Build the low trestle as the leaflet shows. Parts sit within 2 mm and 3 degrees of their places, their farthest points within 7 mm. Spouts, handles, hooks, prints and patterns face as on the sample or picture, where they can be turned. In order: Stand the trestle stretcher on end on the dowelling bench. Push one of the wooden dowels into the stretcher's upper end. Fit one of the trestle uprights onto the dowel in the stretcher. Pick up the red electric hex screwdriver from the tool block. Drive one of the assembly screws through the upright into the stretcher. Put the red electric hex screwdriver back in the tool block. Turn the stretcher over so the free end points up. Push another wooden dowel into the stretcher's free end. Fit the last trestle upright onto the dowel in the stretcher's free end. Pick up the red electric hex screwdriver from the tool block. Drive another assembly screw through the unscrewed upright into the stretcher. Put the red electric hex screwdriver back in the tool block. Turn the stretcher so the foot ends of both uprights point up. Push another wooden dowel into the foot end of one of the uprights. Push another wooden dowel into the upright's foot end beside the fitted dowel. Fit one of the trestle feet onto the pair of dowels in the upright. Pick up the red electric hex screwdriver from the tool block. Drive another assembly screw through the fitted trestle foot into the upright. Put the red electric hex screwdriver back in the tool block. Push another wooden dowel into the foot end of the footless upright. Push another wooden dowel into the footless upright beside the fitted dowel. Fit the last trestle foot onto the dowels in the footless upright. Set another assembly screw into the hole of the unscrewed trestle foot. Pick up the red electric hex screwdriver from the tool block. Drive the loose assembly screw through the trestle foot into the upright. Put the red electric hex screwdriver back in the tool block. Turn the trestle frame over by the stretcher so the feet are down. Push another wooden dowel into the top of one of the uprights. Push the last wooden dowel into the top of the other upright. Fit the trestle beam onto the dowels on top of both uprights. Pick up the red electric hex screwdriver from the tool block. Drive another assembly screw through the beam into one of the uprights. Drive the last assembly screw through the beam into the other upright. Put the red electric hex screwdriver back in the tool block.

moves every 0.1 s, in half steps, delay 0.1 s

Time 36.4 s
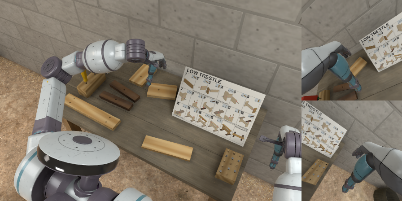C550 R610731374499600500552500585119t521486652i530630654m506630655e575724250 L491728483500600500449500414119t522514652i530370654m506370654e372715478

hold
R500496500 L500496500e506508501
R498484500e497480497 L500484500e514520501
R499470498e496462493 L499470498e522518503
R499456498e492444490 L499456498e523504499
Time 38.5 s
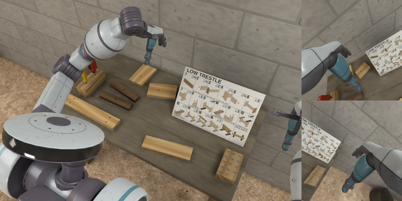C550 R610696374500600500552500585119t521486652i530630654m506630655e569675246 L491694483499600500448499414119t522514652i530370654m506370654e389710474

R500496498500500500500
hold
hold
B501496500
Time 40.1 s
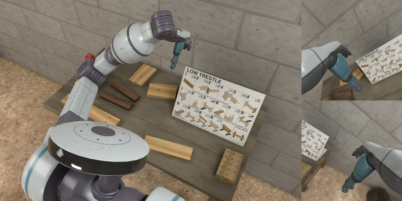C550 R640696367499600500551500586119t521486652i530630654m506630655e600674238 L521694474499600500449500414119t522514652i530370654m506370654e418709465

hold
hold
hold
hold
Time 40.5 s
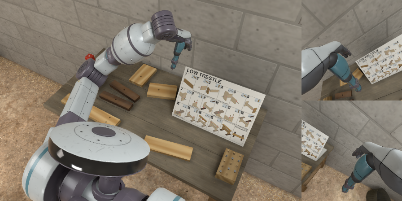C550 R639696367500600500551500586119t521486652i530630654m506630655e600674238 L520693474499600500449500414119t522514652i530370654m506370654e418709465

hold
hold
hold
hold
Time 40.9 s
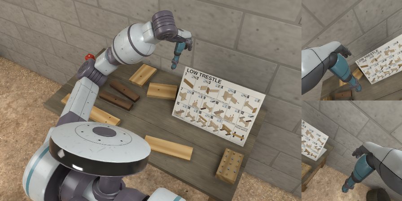C550 R639696367500600500551500586119t521486652i530630654m506630655e600674238 L520693474499600500449500414119t522514652i530370654m506370654e418709465

hold
R500504498
R503510497500498502500
R503516495498496501500
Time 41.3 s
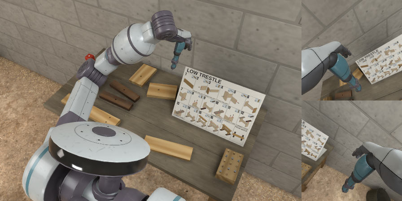C550 R640697367499600500551500586119t521486652i530630654m506630655e600676238 L520693474499600500449500414119t522514652i530370654m506370654e418710465

R502524492497494503500e501516494
R502532490497494503500e503524495
R503538488497492503500e504534493
R501546488497488505500e505534497
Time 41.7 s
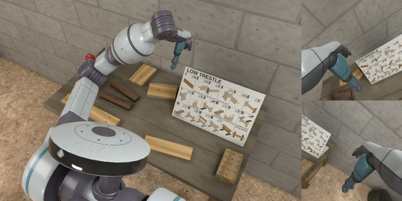C550 R640703364497600498546503589119t521486652i530630654m506630655e601681237 L520693474499600500449500414119t522514652i530370654m506370654e418709465

R499554487496486507500e506540499
R496560491494484507500e508550500
R491566494494482507500e509552504
R486572497496478509500e507554504
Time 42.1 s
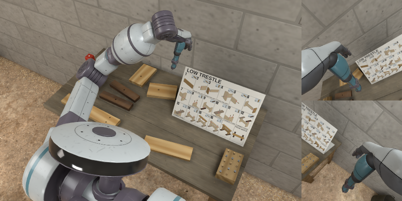C550 R639716362492600494535508593119t521486652i530630654m506630655e603692237 L520693474499600500449500414119t522514652i530370654m506370654e418709465

R481576502496474509500e508562508
R475580508496472509500e511566515
R468582515498468510500e511568523
R459582523500466510500e511568529
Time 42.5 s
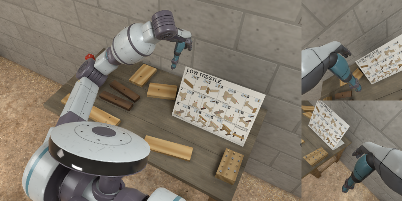C550 R632736365487599489510512599119t521486652i530630654m506630655e605706240 L520693474499600500449500414119t522514652i530370654m506370654e418709465

R451584532500462510500e512576538
R443580540502458509500e512576546
R435578548502454509500e512572554
R425574554504452509500e511570564
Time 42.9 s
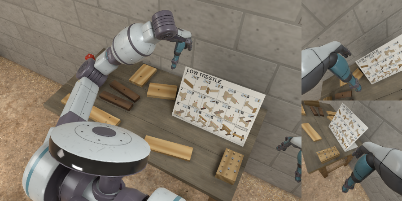C550 R620751372485598486481511598119t521486652i530630654m506630655e608722250 L520693474499600500449500414119t522514652i530370654m506370654e418710465

R417566562506450508500e510566570
R408562566507446506500e509562580
R401554569509444506500e508556588
R397546570511442507500e506546594
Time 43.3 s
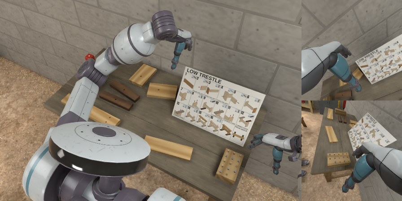C550 R601765386486598485443504582119t521486652i530630654m506630655e610735267 L520693474499600500449500414119t522514652i530370654m506370654e418709465

R392540571513440505500e503540597
R389532570514438503500e502532603
R385524567514438503500e499524609
R384518565514438503500e496516610
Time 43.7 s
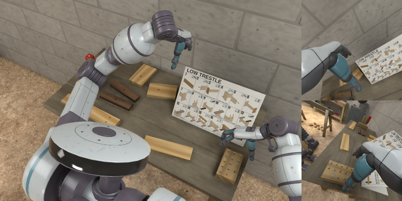C550 R576772402490599489412496547119t521486652i530630654m506630655e610743290 L520693474499600500449500414119t522514652i530370654m506370654e418709465

R383514558514438501500e492506611
R385510553514438501500e490498611
R388504547514438501500e488486608
R392504538512440501500e485482605
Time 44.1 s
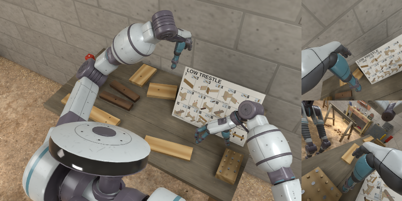C550 R551775414493600495400493500119t521486652i530630654m506630655e608742315 L520693474499600500449500414119t522514652i530370654m506370654e418710465

R397500533512442501500e479478604
R403502526511444498500e479470598
R411500520509444498500e478462593
R417500513506446499500e475462587
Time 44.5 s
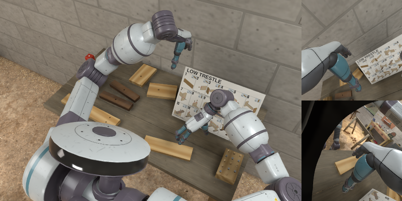C550 R530775420495600501410495457119t521486652i530630654m506630655e603735337 L520693474499600500449500414119t522514652i530370654m506370654e418709465

R425500511504450499500e472462582
R433502506505454497500e472460575
R441502504503456497500e471458569
R451502500501460496500e471458563
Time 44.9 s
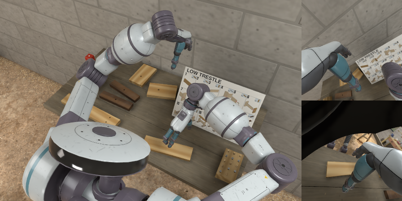C550 R515775421496600502431499427119t521486652i530630654m506630655e597727354 L520693474499600500449500414119t522514652i530370654m506370654e418709465

R457502500500464498500e472458555
R462502497500466498500e474462549
R470502497499470496500e475464543
R476502496499474496500e477468538
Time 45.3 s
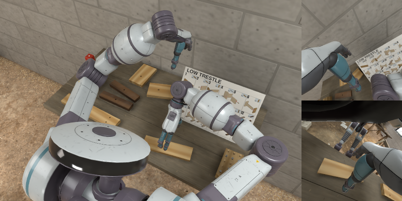C550 R506776421498600502454501411119t521486652i530630654m506630655e591718365 L520693474499600500449500414119t522514652i530370654m506370654e418710465

R480502497499478498500e478472532
R482502496499482498500e481476526
R488500497499486498500e488478518
R492502498498490500500e488484516
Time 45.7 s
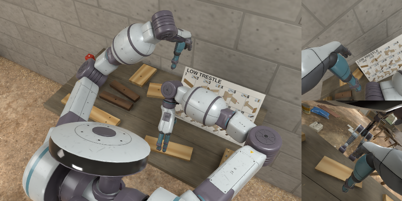C550 R503776420500600500466500406119t521486652i530630654m506630655e587713371 L520693474499600500449500414119t522514652i530370654m506370654e418710465

R496500499498494500500
R498500500500496500500
hold
hold
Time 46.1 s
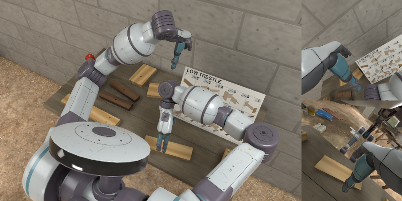C550 R503776420500600500469500405119t521486652i530630654m506630655e586711372 L520693474499600500449500414119t522514652i530370654m506370654e418710465

R500520500t500501500i500499500m500499500
R500540500t500504501i500496501m500495500
R500546500t500507501i500493501m500492500e493520504
R500540500t500508501i500491501m500490500
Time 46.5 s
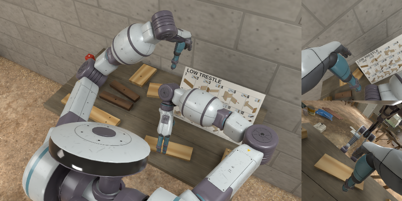C550 R503783420500600500469500405114t521491653i530625655m506625654e586715372 L520693474499600500449500414119t522514652i530370654m506370654e418709465

R500524500500500498500t500507500i500490500m500490500
Rt500505500i500496500m500495500
R500498500500500500500t500505500i500497500m500496500
Rt500506501i500497500
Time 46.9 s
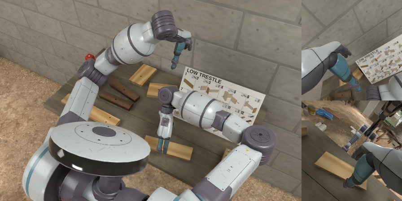C550 R503786420500600500469500405096t522499653i530616655m506616654e585716372 L520693474499600500449500414119t522514652i530370654m506370654e418709465

R500500500t500520501i500488501m500493500
Rt500501500i500500499m500499500
Ri500503499
hold
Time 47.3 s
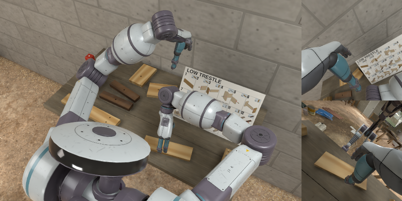C550 R503786420500600500469500405087t522505654i530613655m506614654e585716372 L520693474499600500449500414119t522514652i530370654m506370654e418709465

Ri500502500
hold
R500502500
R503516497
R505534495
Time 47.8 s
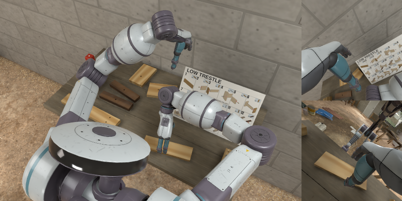C550 R503789419500600500469500405092t521502653i530615654m506614654e585717372 L520693474499600500449500414119t522514652i530370654m506370654e418709465

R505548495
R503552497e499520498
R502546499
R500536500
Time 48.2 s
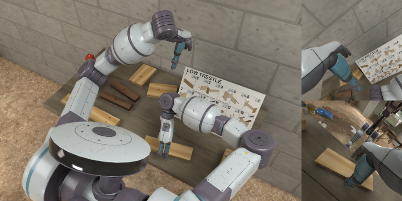C550 R504799419500600500469500405092t521502653i530615654m506615654e585722371 L520693474499600500449500414119t522514652i530370654m506370654e418709465

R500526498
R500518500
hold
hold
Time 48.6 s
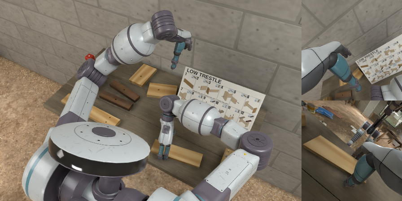C550 R504801419500600499469499405093t522501653i530615654m506614654e585724371 L520693474499600500449500414119t522514652i530370654m506370654e418709465

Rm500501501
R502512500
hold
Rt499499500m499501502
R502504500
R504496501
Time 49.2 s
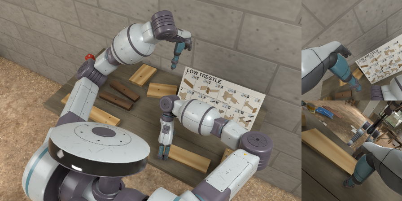C550 R504801419500600499469499405093t521501653i530615654m506614654e585724371 L520693474499600500449500414119t522514652i530370654m506370654e418710465

R513496497m500502501
R525496492t500501500
R531496489e522488478
R533498489m500500499e522488477
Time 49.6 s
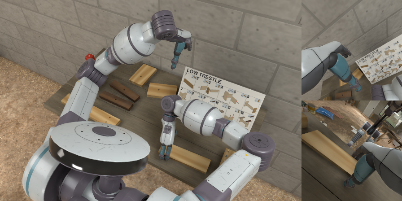C550 R507800418500600500469500405094t521501653i530615654m505616655e588723368 L520693474499600500449500414119t522514652i530370654m506370654e418710465

R529502491m500499499e517494481
R522506493
R511504496i500499500
hold
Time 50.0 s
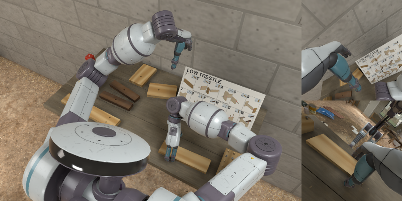C550 R513800416500600500469500405093t521501653i530615654m505615654e590722365 L520693474499600500449500414119t522514652i530370654m506370654e418710465

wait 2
Rt500501500i500497500m500498500
Rt500505500i500494500m500495500
Ri500494500
Rt500504500i500501500m500495500
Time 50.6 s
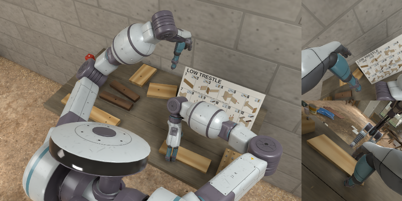C550 R513800416500600500469500405087t521504653i530611654m506611654e590722365 L520693474499600500449500414119t522514652i530370654m506370654e418710465

Rt500504500m500495500
Rt500504500i500503500m500495500
Rt500504500m500495500
Rt500504500m500495500
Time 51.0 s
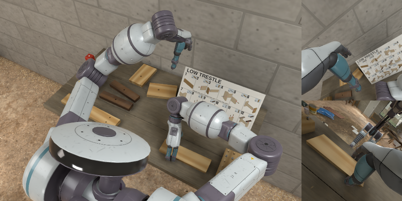C550 R513800416500600500469500405080t521509653i530613654m506606654e590722365 L520693474499600500449500414119t522514652i530370654m506370654e418710465

Rt500504500m500499500
Rt500504500m500501500
Rt500508500i500493501m500497500
Rt502528497i500479500m500488498
Rt504546489i500468497m501481496
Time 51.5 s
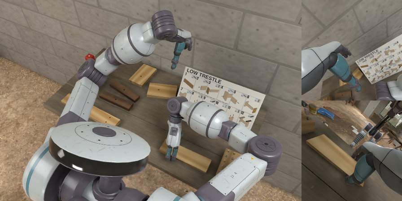C550 R513800416500600500469500405072t521514653i530609655m506604655e590722365 L520693474499600500449500414119t522514652i530370654m506370654e418710465

Rt504551486i500467495m501479495
Rt504552485i499465495m501477495
Rm500476495
hold
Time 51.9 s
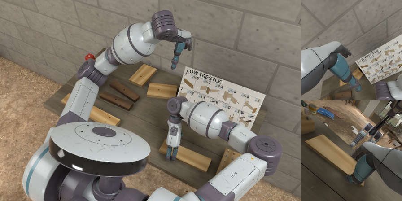C550 R513800416500600500469500405068t522516653i530607655m506603654e590722365 L520693474499600500449500414119t522514652i530370654m506370654e418710465

Rt504552484i500465494
hold
R500496500
R500480500
R500460500500502500500
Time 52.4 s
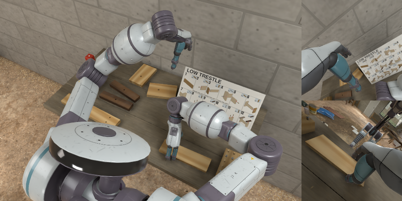C550 R513800416500600500469500405068t522515653i530606655m505602654e591722365 L520693474499600500449500414119t522514652i530370654m506370654e418710465

R501438502503506505500e516472485
R503430503507512512500e525470471
R503446505512516519500
R503470505513520524500
